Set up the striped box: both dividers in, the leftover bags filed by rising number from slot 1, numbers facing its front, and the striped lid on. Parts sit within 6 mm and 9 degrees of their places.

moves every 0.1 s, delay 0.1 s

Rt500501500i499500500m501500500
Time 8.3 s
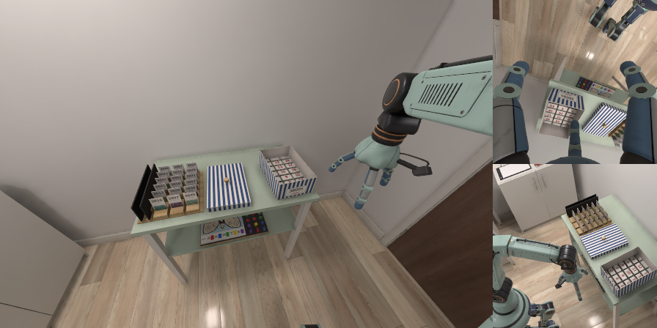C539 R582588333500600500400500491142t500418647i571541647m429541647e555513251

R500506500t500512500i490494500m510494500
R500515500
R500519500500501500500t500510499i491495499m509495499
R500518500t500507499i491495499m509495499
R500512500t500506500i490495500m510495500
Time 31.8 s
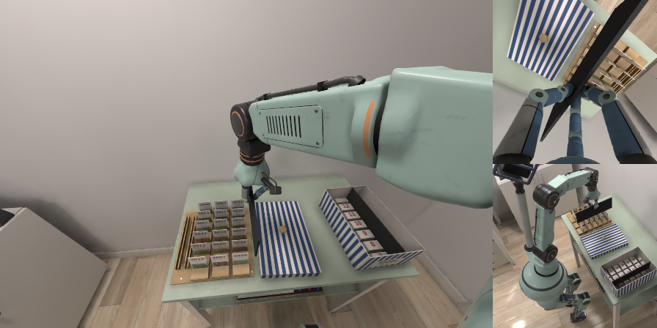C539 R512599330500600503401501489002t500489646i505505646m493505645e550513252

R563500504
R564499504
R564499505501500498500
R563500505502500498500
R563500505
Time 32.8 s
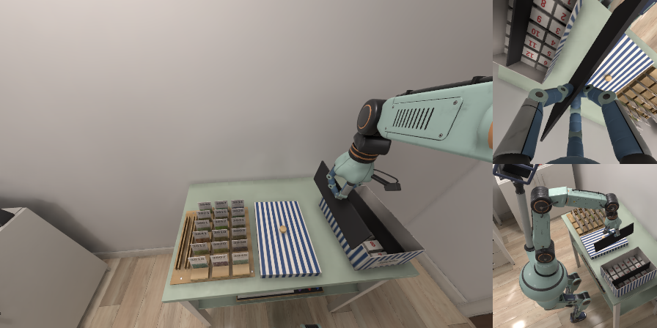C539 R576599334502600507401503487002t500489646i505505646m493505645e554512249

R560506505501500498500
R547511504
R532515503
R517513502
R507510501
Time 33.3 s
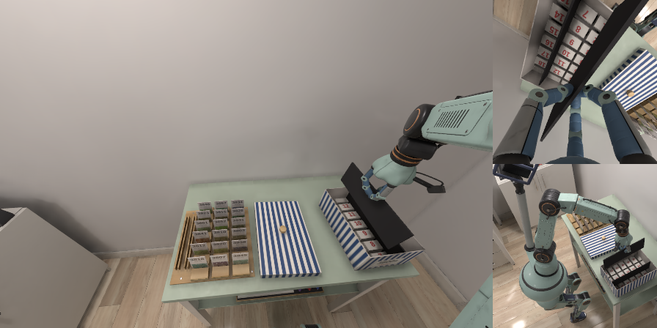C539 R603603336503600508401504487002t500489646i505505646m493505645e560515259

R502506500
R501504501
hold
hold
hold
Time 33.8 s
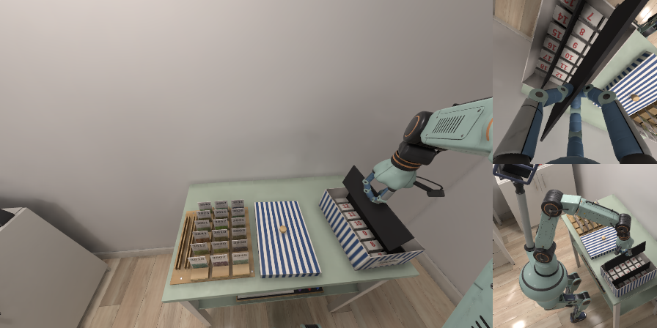C539 R605607336503600508401504487002t500489646i505505646m493505645e561516260

R500501500
R500504501500499499500
R500506501
R499507501
R500508500
R500509500
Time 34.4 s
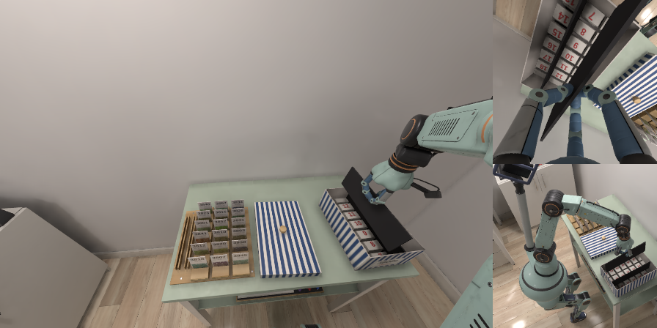C539 R605609336504600508401505486002t500489646i505505646m493505645e562516261

R500509498
R500508497t500512494i488490491
R501506496
R501506496
R500508498
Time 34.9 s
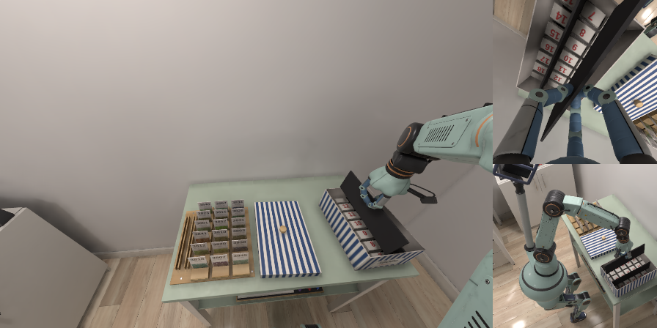C539 R606614335504600508401505486002t500489647i505505646m494505645e562517262

R500511500
R500513501498500500500
R500515502497500500500
R500516504496500499500
R499518505496500499500
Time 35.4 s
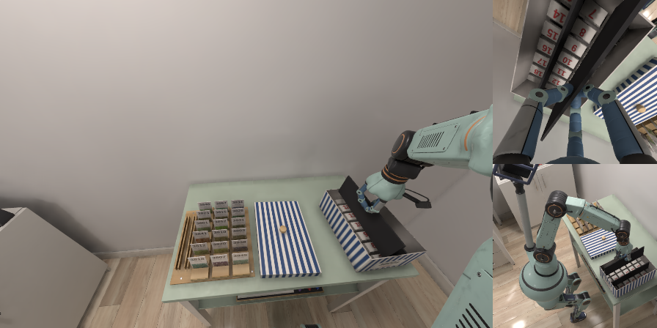C539 R606619335504600506401505486001t500489647i505505646m494505645e564518265

R499518504497500500500
R500518503498500500500
R500516502
R500514501
R500512500
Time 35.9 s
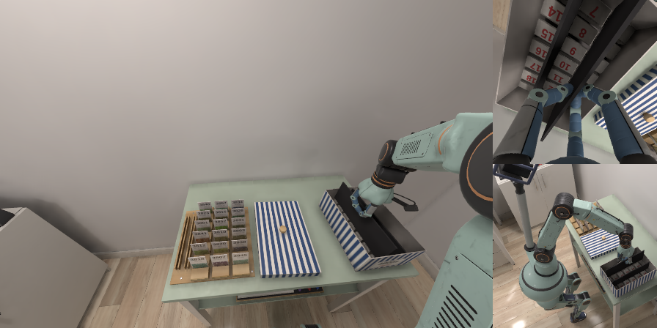C539 R605629337505600501401505486001t500489647i505505646m494505645e566521271

R500512500
R500513500
R500513500
R500511500
R500510500
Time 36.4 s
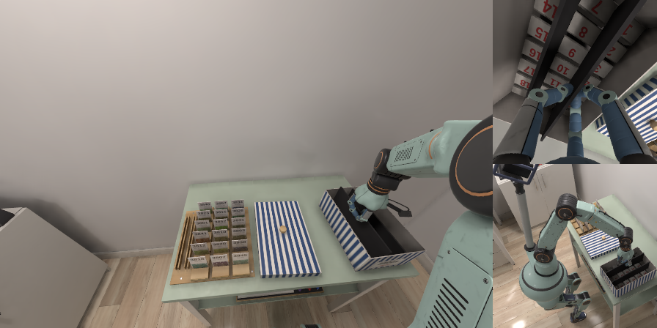C539 R606636337505600501401505486001t500489647i505505646m494505645e568524275

R499508500
R500506500
R500503500
R500502500
hold
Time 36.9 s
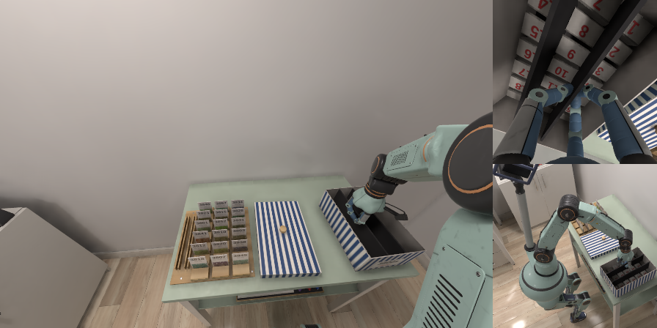C539 R605639337505600501401505486001t500489647i505505646m494505645e569524276

hold
R500499500t500510496i490493494m509494495
R499498500t500503498i497498498m503498498
R499497500t500499500i501500500m499500500
R499494500t500497500i503501500m497501500
R499486500t500496500i504502500m496502500
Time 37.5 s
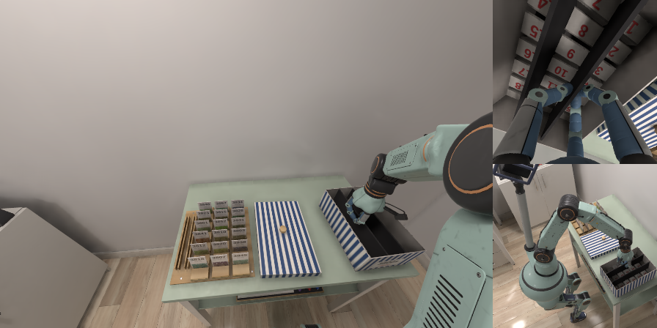C539 R605638337505600501401505486005t500487647i507506646m493506645e568524275

R499478500t500492499i509504500m493504501
R496467500t500494499i509504500m493503501
R489459500t500497500m494502501
R470466499500505500500m496501501
R451478499500510500500
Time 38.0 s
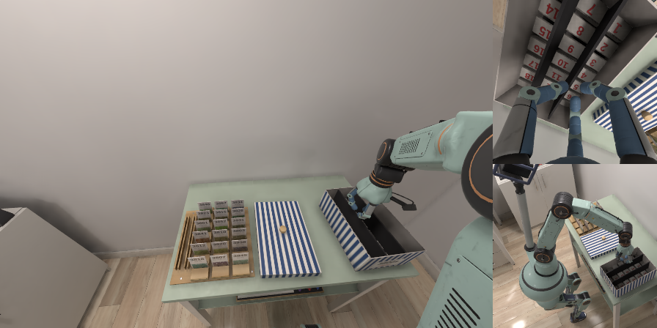C539 R603624337505600501401505486021t500480646i516510646m485509646e564520269

R441489499500514500500
R438496499500517501500
R438500499500519501500
R438501499500521501500
R437501499501524502500
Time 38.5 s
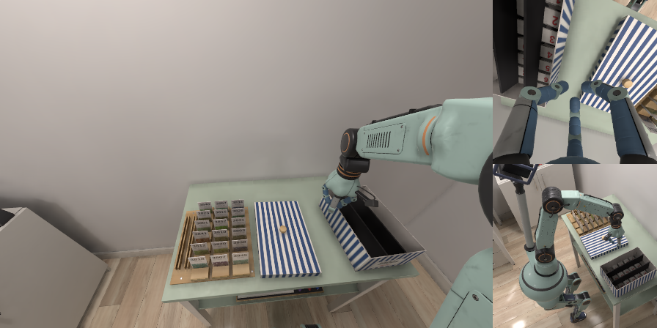C539 R569618336506600500402506517023t500480647i517510646m483510647e554515259

R437501499501525502500
R437501499500526502500
R438501499500526502500
R437501499501527502500
R437501499501527502500
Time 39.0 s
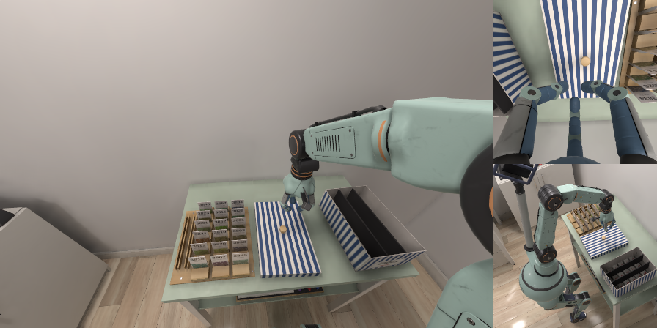C539 R535618335505600499420504560023t500480647i517510646m483510647e549516261

R438501499501526502500
R438501499501526502500
R437501499501525502500
R436501499500524502500
R437501499500522503500
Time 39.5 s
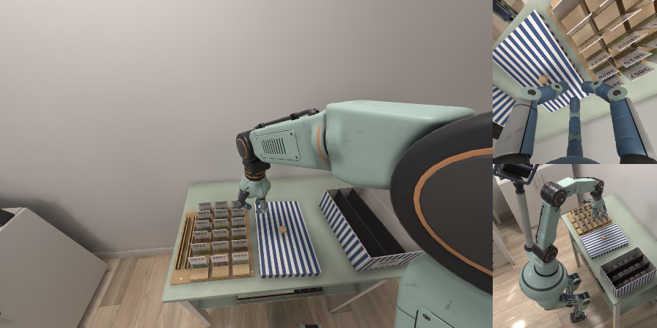C539 R502618334503600500457502590023t500480647i517510646m483510647e539520268

R437502499501521502500
R438504499501518502500
R439509499500515502500
R448522500500510502500
R459535500
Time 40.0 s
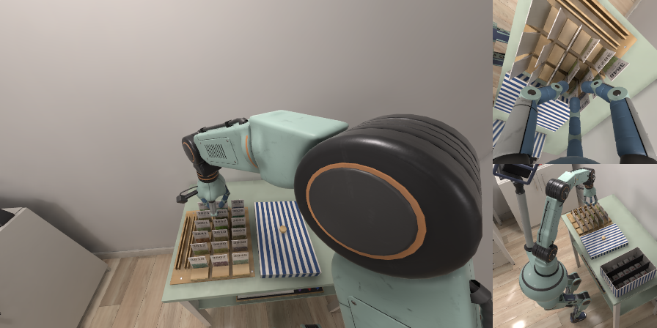C539 R469621333501600500489500599023t500480647i517510646m483510647e523529276

R478537500500501501500
R493532500
R500523500
R500513500
R500507500
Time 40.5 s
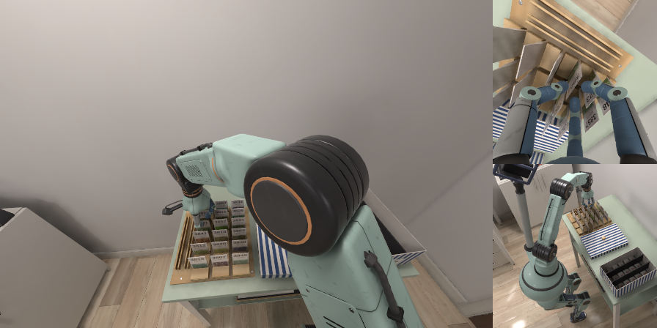C539 R461636333500600500492500600023t500480647i517510646m483510647e517535280

hold
R501501500
hold
hold
hold
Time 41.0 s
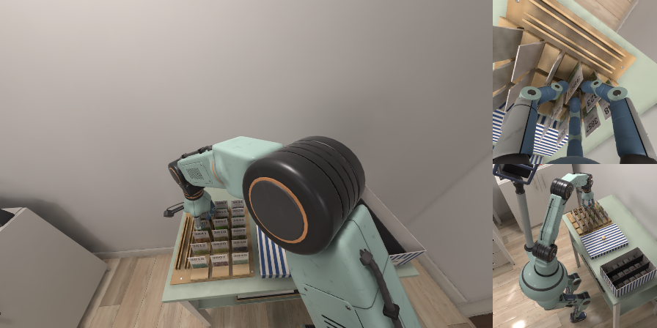C539 R461638333500600500491500600023t500480647i517510646m483510647e517535280

Rt500506500i497498501m504498500
R499499499
R499498499t500506500i496497500m505497500
Rt500506500i495497500m505497500
R500499499t500506500i495497500m505497500
Rt500506500i495497500m505497500
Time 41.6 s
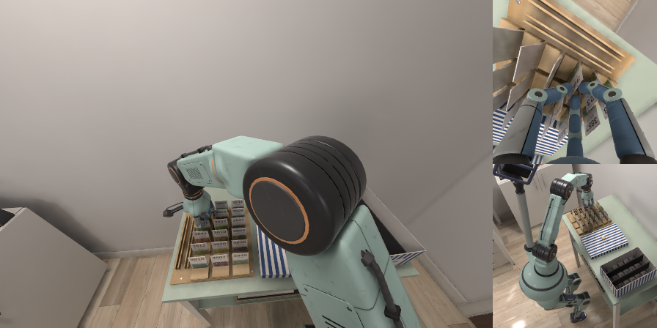C539 R460637333500600500491500600008t500490647i511507647m489506647e517535280

Rt500506500i495497500m505497500
Rt500501499i495497499m501499499
Rt500500499i494496499
R500499500t500506497i496496497m506496497
R500490500t500511495i494495495m510493495
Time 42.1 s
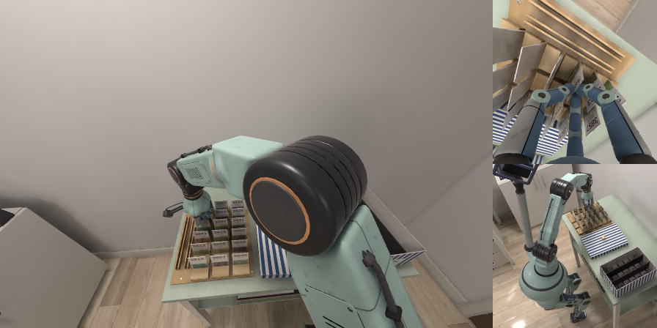C539 R461637332500600500491500600002t500491647i506505647m492505647e517535280

R500478500t500513494i491494493m513492493
R500463500i491493493m511492493
R500451500
R503444499i491492494m509491494
R509443498
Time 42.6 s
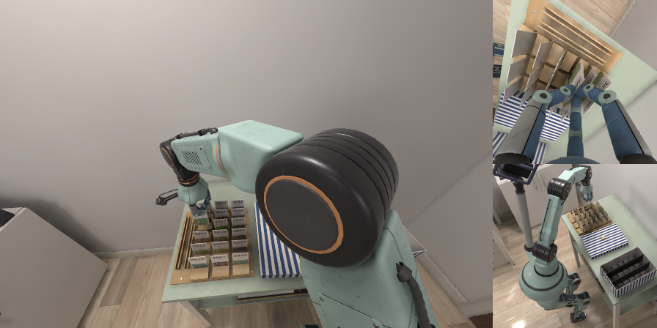C539 R461619332500600500491500600000t500493647i506505646m494505647e520531276

R527453496
R546469494
R558484491
R562493490
R563498490
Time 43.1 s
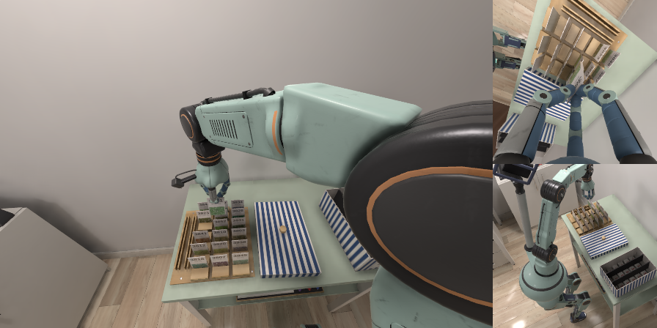C539 R485600329499600500491500600000t500493647i506505646m494505647e539518263

R563500491499499499500m509490494
R563501491
R562501491
R563500490500499499500
R563500490
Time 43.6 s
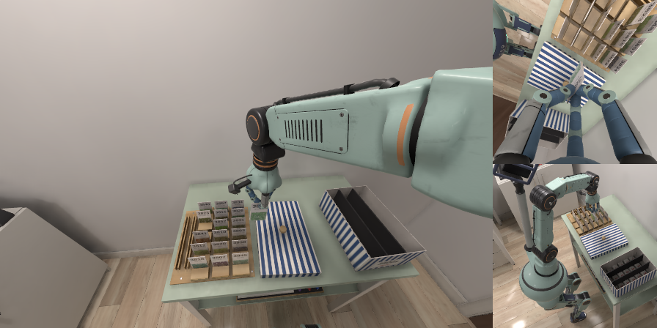C539 R519600323499600500490500599000t500492647i506505646m494505647e552512248

R563500491499499499500
R563501491i492492494m508490493
R564501491
R563500491500499498500
R564500490
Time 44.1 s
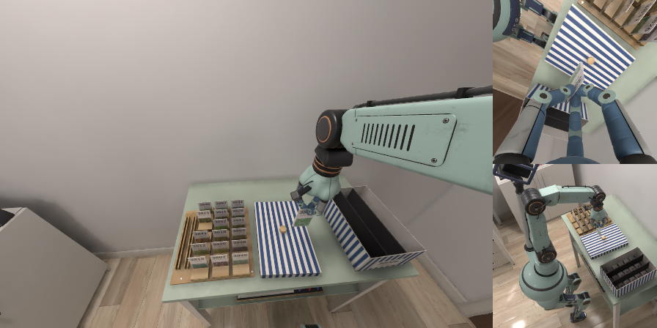C539 R550600319499600499489501599000t500492647i507505646m494504647e553511238

R564500491499499499500
R564501491
R563502491
R563504490
R560507491
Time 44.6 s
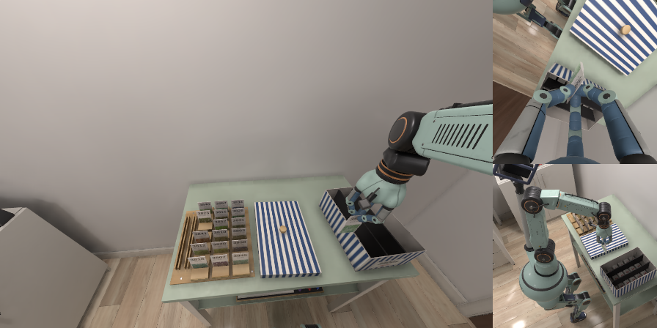C539 R587601313499600498488501599000t500492647i507505646m494505647e551511241

R547512494500499498500
R533516495i493492495m507489494
R518515497
R508511499i490493493m511493493
R502507500
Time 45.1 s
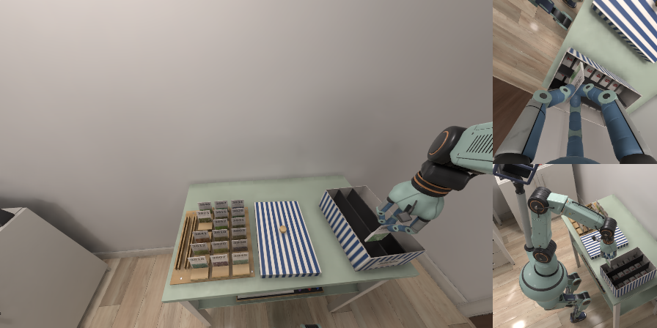C539 R602607311500600498487502599000t500492647i507505646m494505647e554512248

R500504501
hold
hold
hold
R500503499499501499500
R499506498499501498500
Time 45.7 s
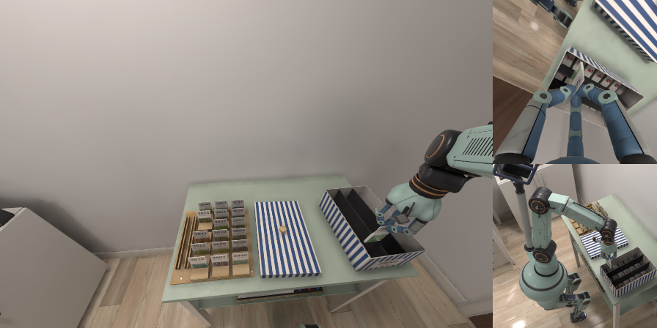C539 R602608311500600498487502599000t500493647i506505646m495505647e554512248

R498511498500501498500
R498515498500501498500
R499520499
R500525500
R501529500
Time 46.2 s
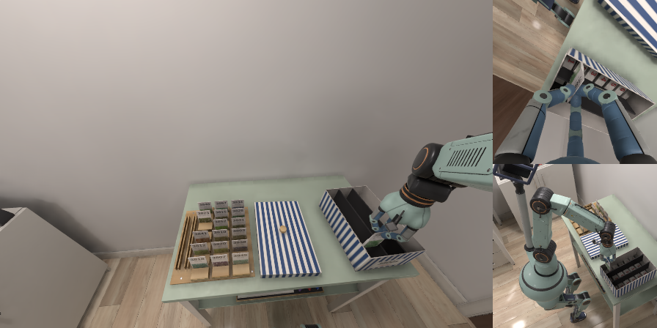C539 R602618310503600497489503599000t500493647i506505646m495505647e556513251

R500532500
R500530500m510491493
R500526500
R500521499
R500516500
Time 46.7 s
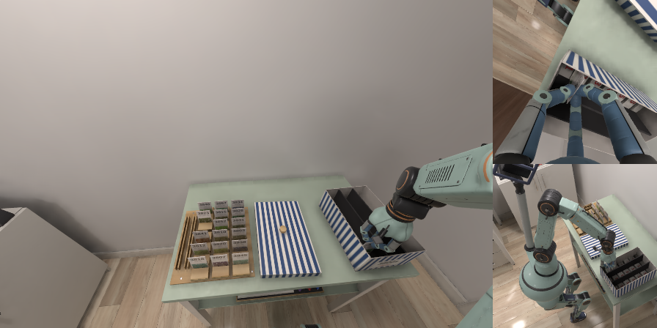C539 R602632310503600497489503599000t500493647i506505646m494505647e560515257

R500512500
R500507500
R500504500
R500502500
hold
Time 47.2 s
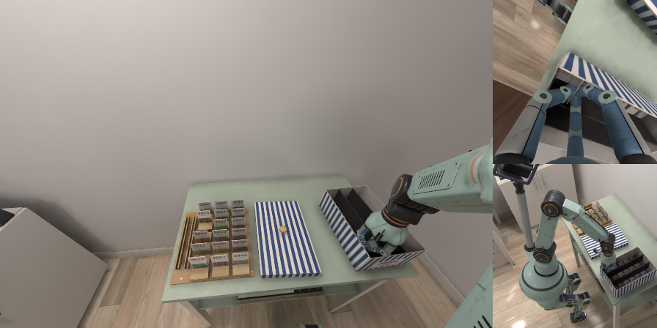C539 R602637310503600498489503599000t500493647i506505646m494505647e562516260

hold
Rt500505498i495496497m505495497
R499499500t500499500i500499500m501500500
R499496500t500498500i502501500m498501500
R500493500t500496500i504502500m497502500
R500487500t500490499i510505499m492504499
R499479500t500489499i509504500m491504500
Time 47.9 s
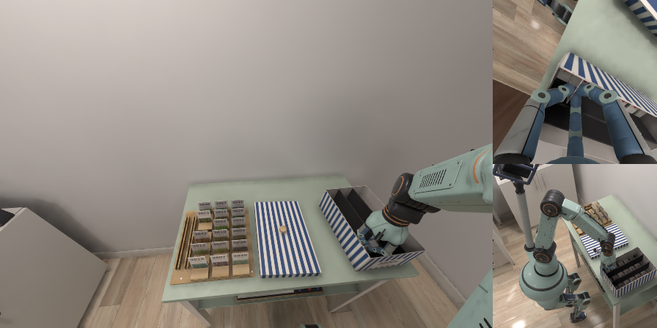C539 R602635310503600497489503599006t500488648i509506646m492506647e561515258

R492468501t500493499m492503500
R482463503
R464470506
R448484507
R440494509500500501500
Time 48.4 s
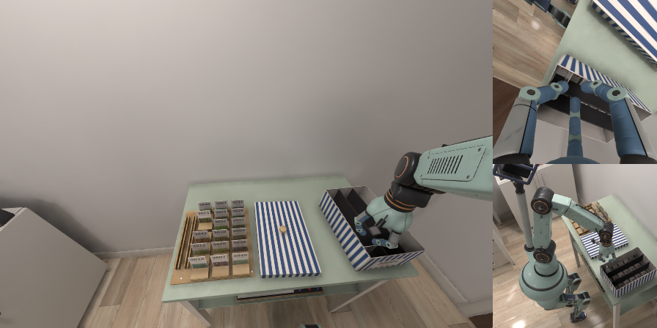C539 R590619312504600498489503599024t500480646i517510646m483510647e553512246

R439498509500501502500
R438500509
R437501509501501502500
R438501509
R437501510
